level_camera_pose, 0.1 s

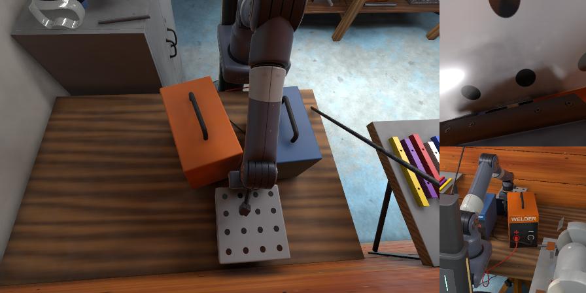R 97 655 158, -1 99 14, -100 0 -6, 20. Base. Camera 732, 3 91 40, 100 -3 0
R524664290499599514400500494020 B500500500

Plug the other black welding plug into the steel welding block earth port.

R524663290499599513400500493000
